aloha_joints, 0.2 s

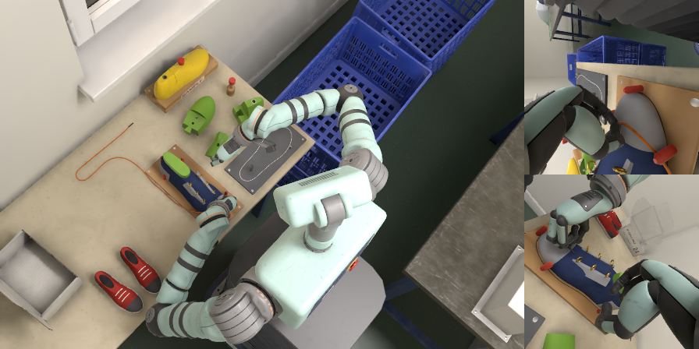R joints 45 56 -44 128 83 -69 3, 407 -95 925, 27 2 -96, 13 99 6, 8, tips 14 25 90, 15 54 92, 5 36 62. L joints 31 28 -54 129 55 -86 -19, 334 -12 846, 57 -5 -82, 30 94 15, 0, tips 15 -32 91, 16 -42 92, 5 -38 52. Torso joints 252. Base. Camera 39 414 2436, 15 -34 -93, -74 -66 12
[0.538, 0.493, -0.943, 2.243, 0.962, -1.495, -0.331, 0.00, 0.015, -0.032, 0.091, 0.016, -0.042, 0.092, 0.005, -0.038, 0.052, 0.784, 0.978, -0.767, 2.228, 1.451, -1.205, 0.048, 0.09, 0.014, 0.025, 0.090, 0.015, 0.054, 0.092, 0.005, 0.036, 0.062, 0.252, 0.000, 0.000, 0.000]

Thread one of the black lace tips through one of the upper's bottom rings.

[0.537, 0.494, -0.943, 2.244, 0.961, -1.494, -0.332, 0.00, 0.016, -0.042, 0.086, 0.018, -0.034, 0.087, 0.005, -0.038, 0.052, 0.784, 0.976, -0.768, 2.226, 1.449, -1.204, 0.047, 0.10, 0.014, 0.025, 0.090, 0.014, 0.054, 0.092, 0.005, 0.037, 0.063, 0.252, 0.000, 0.000, 0.000]
